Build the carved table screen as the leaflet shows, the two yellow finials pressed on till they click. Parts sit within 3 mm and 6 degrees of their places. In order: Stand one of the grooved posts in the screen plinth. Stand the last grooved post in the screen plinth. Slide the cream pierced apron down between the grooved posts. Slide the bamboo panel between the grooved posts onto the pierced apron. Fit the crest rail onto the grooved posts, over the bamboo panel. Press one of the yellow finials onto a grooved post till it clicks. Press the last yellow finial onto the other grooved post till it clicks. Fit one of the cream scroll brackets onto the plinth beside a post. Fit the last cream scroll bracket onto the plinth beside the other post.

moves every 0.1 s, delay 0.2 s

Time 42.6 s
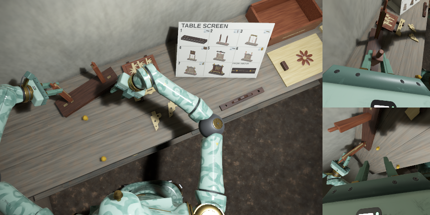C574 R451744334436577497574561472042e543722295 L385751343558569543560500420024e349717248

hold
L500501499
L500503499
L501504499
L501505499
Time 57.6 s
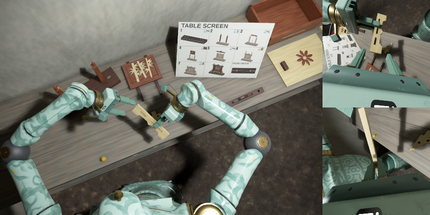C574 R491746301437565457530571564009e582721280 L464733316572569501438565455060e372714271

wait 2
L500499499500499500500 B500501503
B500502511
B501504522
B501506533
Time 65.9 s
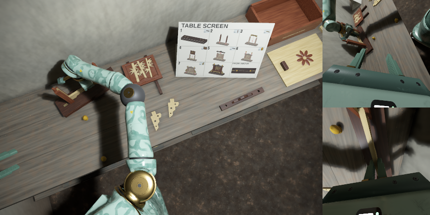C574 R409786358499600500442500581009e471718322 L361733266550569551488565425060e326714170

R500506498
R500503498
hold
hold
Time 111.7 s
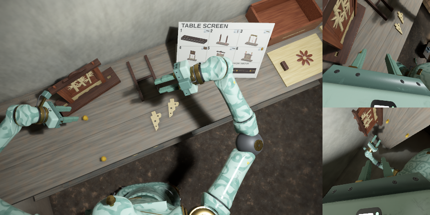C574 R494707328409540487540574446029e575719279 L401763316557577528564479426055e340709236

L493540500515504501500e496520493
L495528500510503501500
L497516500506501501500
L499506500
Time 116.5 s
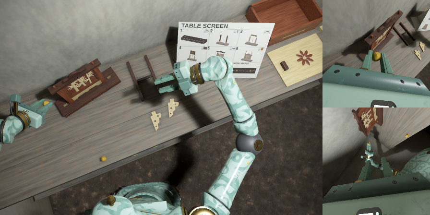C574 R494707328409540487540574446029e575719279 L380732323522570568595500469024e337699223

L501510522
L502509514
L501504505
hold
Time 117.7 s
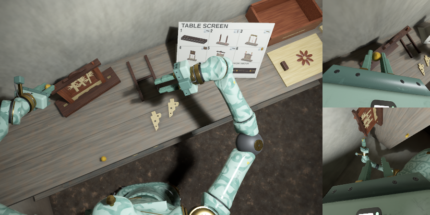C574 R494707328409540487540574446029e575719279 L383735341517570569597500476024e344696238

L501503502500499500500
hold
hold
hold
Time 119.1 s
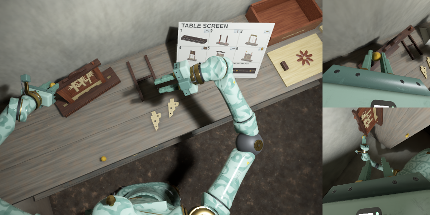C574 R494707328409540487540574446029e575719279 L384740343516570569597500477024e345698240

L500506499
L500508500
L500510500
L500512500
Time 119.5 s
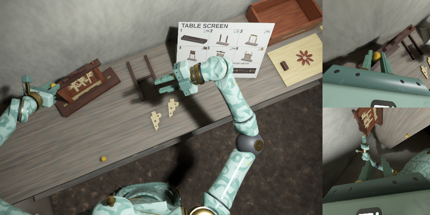C574 R494707328409540487540574446029e575719279 L384741343516569570597500477024e344699240

L499514499
L499500500499500500500
L499500501498500500500
hold
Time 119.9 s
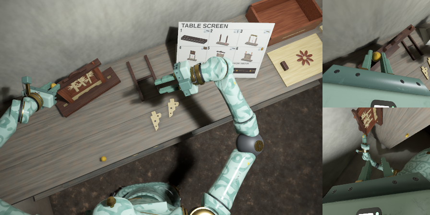C574 R494707328409540487540574446029e575719279 L384742342516569571597500477024e344699240

hold
hold
hold
L500499499
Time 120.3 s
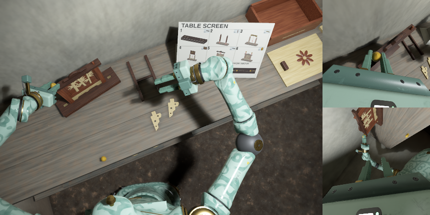C574 R494707328409540487540574446029e575719279 L384742343516570570597500477024e344699240

L500497499499500500500
L500495499
hold
hold
L500497499
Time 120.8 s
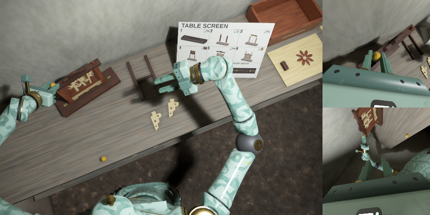C574 R494707328409540487540574446029e575719279 L384741343517570569597500477024e344698240

hold
hold
hold
L501501499
L501504499501500500526
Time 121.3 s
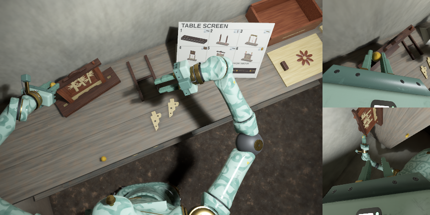C574 R494707328409540487540574446029e575719279 L384741343517570569597500477024e345698240

hold
hold
hold
L500499499
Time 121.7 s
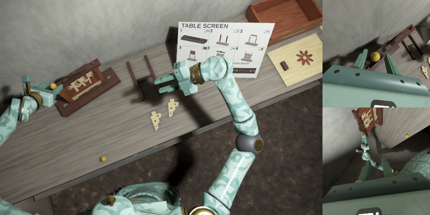C574 R494707328409540487540574446029e575719279 L384742343516570570597500477050e344699240

L499493494
L497485489
L496479484
L496476482
L496478484
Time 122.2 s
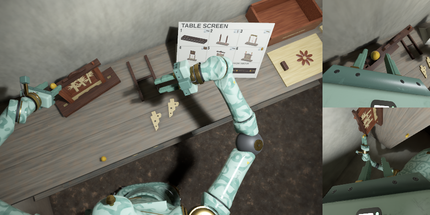C574 R494707328409540487540574446029e575719279 L383737340517570570597500477050e343697236

L497482488
L498490493
hold
hold
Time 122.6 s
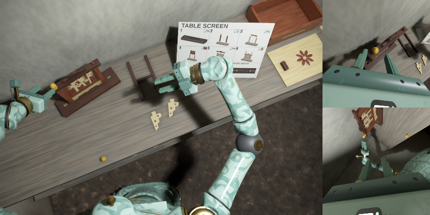C574 R494707328409540487540574446029e575719279 L382729334517569570597500477050e341696231

hold
L508508489500507500500
L515518478499514500503
L520526469499520500500
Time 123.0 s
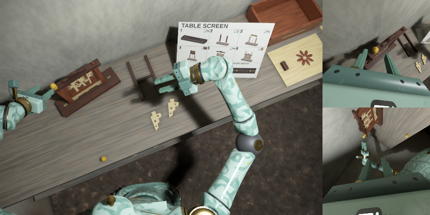C574 R494707328409540487540574446029e575719279 L383730332520570569596500473050e340697230

L525531464500524500500e490516481
L527533460500526500500
L527534459499526500500
L527535459499526499500
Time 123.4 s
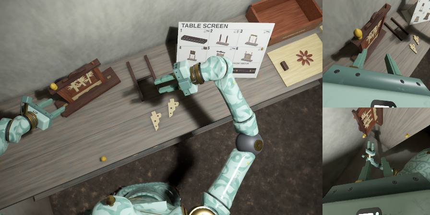C574 R494707328409540487540574446029e575719279 L394743317541570558582501442053e336705223

L526534458499526499503
L526534457499527500500
L526534458499527500500
L526535457499527499500
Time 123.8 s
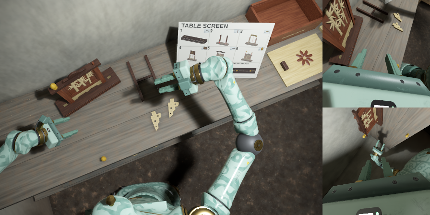C574 R494707328409540487540574446029e575719279 L405759299560571538553500415056e334711219

L524534457499526499500e501506507
L523533458499526500500e502504512
L521530462500524500500e504505516
L517524469500519500500
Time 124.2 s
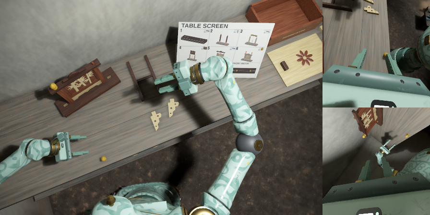C574 R494707328409540487540574446029e575719279 L417774281570571511515500401056e334715222

L511516478500513500500
L505508488499507500500
L502503496
L501501499500501500500
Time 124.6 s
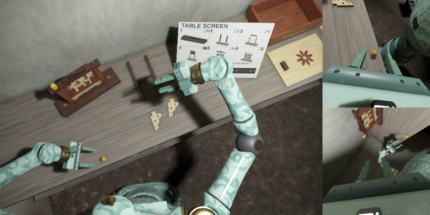C574 R494707328409540487540574446029e575719279 L422783271571571495494500400056e336717227

L500500500
hold
hold
hold
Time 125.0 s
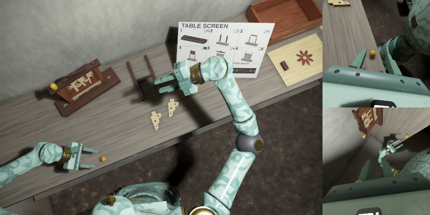C574 R494707328409540487540574446029e575719279 L422783271570571495493499400056e336717227

L503510501
L507521502
L509526502
L509526502
L509521500
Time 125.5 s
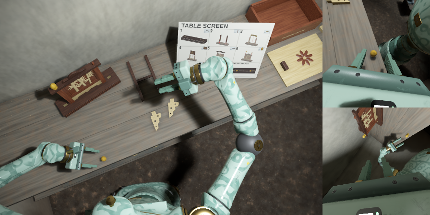C574 R494707328409540487540574446029e575719279 L424789272570571495493499400056e338720232

L508517499
L506512499
L504508499
hold
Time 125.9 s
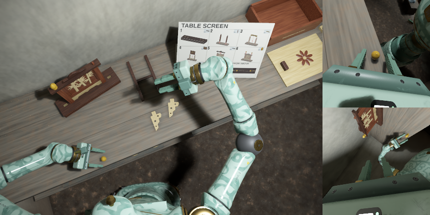C574 R494707328409540487540574446029e575719279 L428799272570571495493499400056e341724237

hold
hold
L500500500500500500460
L500500500500500500460
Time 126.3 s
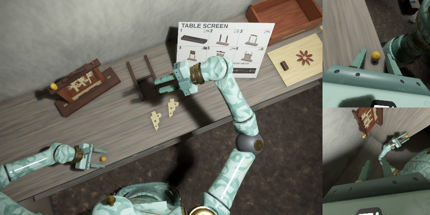C574 R494707328409540487540574446029e575719279 L429800272570571495493499400056e341724238

L500500500500500500460
L500499499500500500476
L500499499
hold
hold
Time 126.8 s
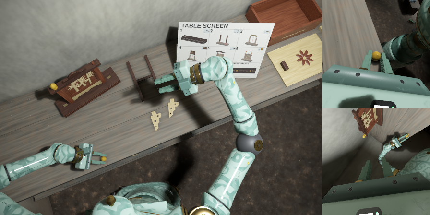C574 R494707328409540487540574446029e575719279 L429800272570571495493499400024e341724238

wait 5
L500492500
L500483500
L500477500e496486495
L500473502500499500500e496485494
L499469508500496500500e496485493
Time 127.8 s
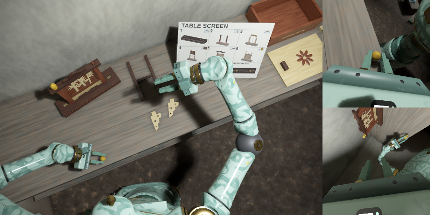C574 R494707328409540487540574446029e575719279 L429794272570571495493500400024e340721236

L498467517500492500500
L498465529500488500500
L498463538500484500500
L497463543500481501500
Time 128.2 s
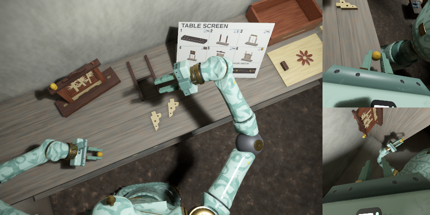C574 R494707328409540487540574446029e575719279 L428779280570571503505500400024e339714234

L496463545500479501500
L496462546501479500500
L495461547501479500500e509477511
L495463547501479500500e513473513
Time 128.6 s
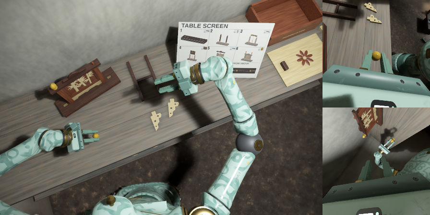C574 R494707328409540487540574446029e575719279 L426762300566571524535499406024e341707237

L495466549501478501500
L494472551500477501500
L493476554501475500500
L492480556501474500500
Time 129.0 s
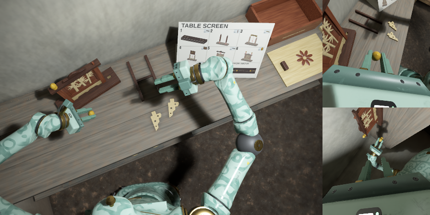C574 R494707328409540487540574446029e575719279 L423747321554572544564499423024e348695244

L492482557501474501500
L492483557501474501500e536480526
L492484553501475501500e539482525
L493488543501479501500
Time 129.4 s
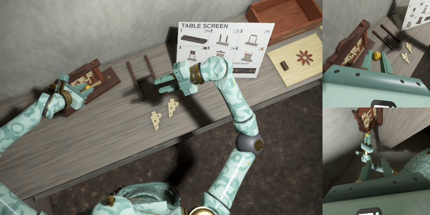C574 R494707328409540487540574446029e575719279 L420738346534571561588499453024e361687255

L494491531501485501500
L496495517501491501500
L498499506
L499500501500499500500
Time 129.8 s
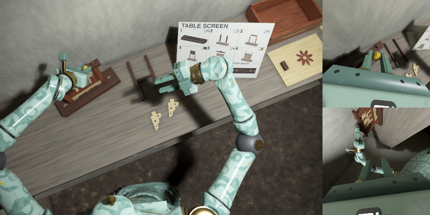C574 R494707328409540487540574446029e575719279 L417734361518571568597499475024e372684262

hold
hold
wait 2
L503501506
L507502513
